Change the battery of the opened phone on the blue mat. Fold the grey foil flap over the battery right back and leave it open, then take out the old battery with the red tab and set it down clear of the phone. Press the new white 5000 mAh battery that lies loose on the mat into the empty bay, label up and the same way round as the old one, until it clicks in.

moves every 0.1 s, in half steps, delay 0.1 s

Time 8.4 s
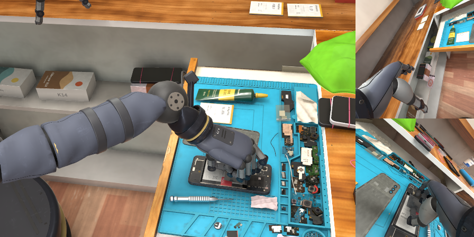C544 R515664381512599497597488478022t516521607i516573608m506544574r490540566l478539560e417607346 L423617467500600500417500444096t515512623i521394624m504394625r487393622l472396602e352619490

R506480498496500482500
R508478499496500482500
R512480498496500482500t500501499
R516480497496500482500
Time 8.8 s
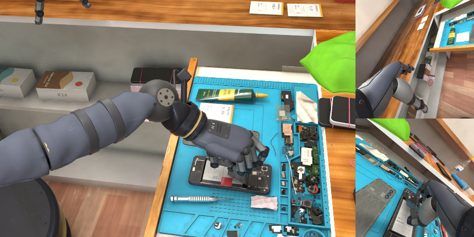C544 R517659381524597495595476478022t516521606i516573608m506544574r490540566l478539560e415608344 L423617467500600500417500444096t515512623i521394624m504394625r487393622l472396602e352619490

R518484496496500482500
R521488495497500484500
R525494493499500490500t500499501
R532498493498500494500
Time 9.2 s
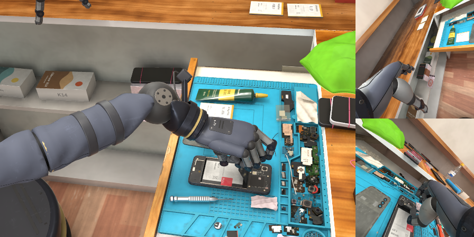C544 R521656380535593492591464479021t516522606i516573608m506544574r490540566l478539560e414609345 L423617467500600500417500444096t515512623i521394624m504394625r487393622l472396602e352619490

R534504494499500498500
R532512493501500504500
R530516494503500508500
R523516494503500508500
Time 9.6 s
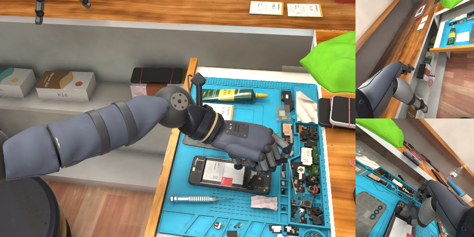C544 R528657378534594493591465479022t516521606i516573608m506544574r490540566l478539560e418608349 L423617467500600500417500444096t515512623i521394624m504394625r487393622l472396602e352619490

R518516496501500508500
R512514498
R504506501501500502500
R484488503503500509500
